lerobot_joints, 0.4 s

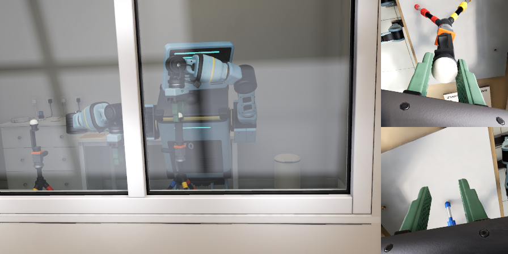R joints 131 62 -81 120 -78 103 -24, 433 -288 217, 0 -1 -100, -99 10 0, 38. L joints 162 4 -97 69 129 -101 134, 476 -18 399, 0 1 -100, 93 -38 -1, 31. Torso joints 327. Base. Camera 2051 221 643, -98 -12 -17, -11 99 -4
{"right_j1.pos": 131.0, "right_j2.pos": 61.5, "right_j3.pos": -80.5, "right_j4.pos": 120.1, "right_j5.pos": -78.0, "right_j6.pos": 103.1, "right_j7.pos": -23.8, "right_grip.pos": 35, "left_j1.pos": 162.4, "left_j2.pos": 3.9, "left_j3.pos": -96.8, "left_j4.pos": 68.8, "left_j5.pos": 128.9, "left_j6.pos": -101.2, "left_j7.pos": 134.2, "left_grip.pos": 28, "t1.pos": 327.5, "forward.pos": 0.0, "left.pos": 0.0, "turn_left.pos": 0.0}

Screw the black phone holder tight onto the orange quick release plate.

{"right_j1.pos": 130.9, "right_j2.pos": 61.6, "right_j3.pos": -80.5, "right_j4.pos": 120.1, "right_j5.pos": -78.0, "right_j6.pos": 103.1, "right_j7.pos": -23.8, "right_grip.pos": 35, "left_j1.pos": 164.8, "left_j2.pos": 3.5, "left_j3.pos": -100.4, "left_j4.pos": 68.8, "left_j5.pos": 131.7, "left_j6.pos": -99.3, "left_j7.pos": 149.3, "left_grip.pos": 26, "t1.pos": 327.7, "forward.pos": 0.0, "left.pos": 0.0, "turn_left.pos": 0.0}
